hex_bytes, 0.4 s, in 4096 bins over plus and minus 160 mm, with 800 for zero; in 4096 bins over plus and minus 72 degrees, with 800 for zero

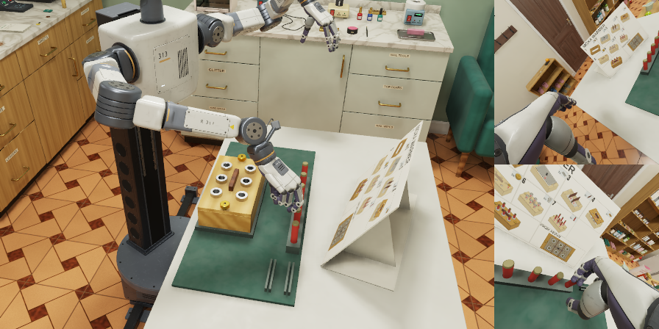R 112 815 966, -1 100 0, 84 1 -54, 29, tips 15 25 124, 23 68 126, 6 69 125, -10 40 66, -22 39 59. L 254 617 1590, 0 100 0, -78 0 62, 96, tips 15 12 123, 21 -106 124, 4 -106 125, -13 -107 122, -28 -104 102. Base. Camera 1810, 1 58 81, 100 -2 0

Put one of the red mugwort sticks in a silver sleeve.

7459C989A7FE7FA76BB30800800800800800800800800800800800800800800800800800800800800800000800800800800800800800800800800800800800800800800800800
